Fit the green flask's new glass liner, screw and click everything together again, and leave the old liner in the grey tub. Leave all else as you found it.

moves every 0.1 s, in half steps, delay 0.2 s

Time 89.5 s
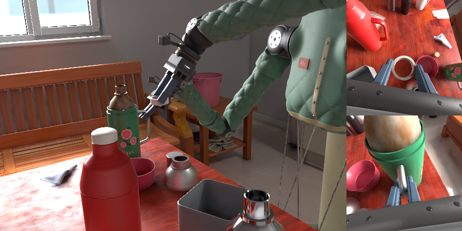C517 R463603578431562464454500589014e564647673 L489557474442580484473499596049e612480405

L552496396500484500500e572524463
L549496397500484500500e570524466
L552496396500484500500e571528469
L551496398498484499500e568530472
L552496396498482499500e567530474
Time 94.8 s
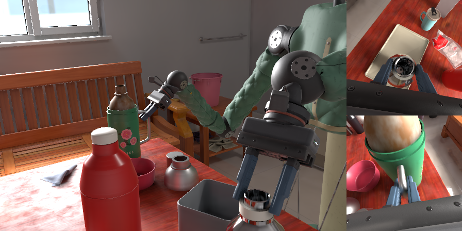C517 R463603577430562464454500589014e564647673 L529571361460580455426500567049e677516380

hold
hold
hold
L501492503
L502476505
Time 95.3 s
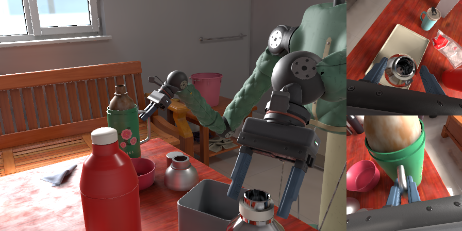C517 R463603577430562464454500589014e564647673 L529571361460580455426500567072e678516380

L503458514
L496454535500504500500
L484462558500508500500e473478502
L470474583500512500500e460472503
L462482603500516500500e449474503
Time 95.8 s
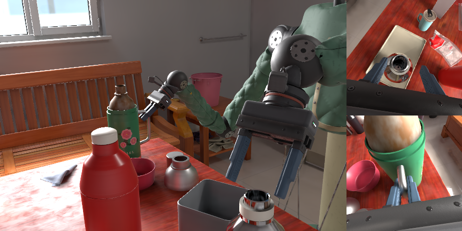C517 R463603577430562464454500589014e564647673 L528564366459580456427500568072e678515381

L457488608501516498500e445474503
L457488610500516500490e437470506
L456488612500516500500e434472507
L458490611502516501500e433472509
L458492611502516501500e428472511
